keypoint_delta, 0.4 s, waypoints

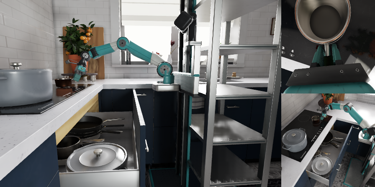R -484 96 1227, -37 90 -23, -52 0 85, 24. Camera 1066, 0 16 99, 100 0 0

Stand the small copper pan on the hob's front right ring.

R499511499486500520511500480
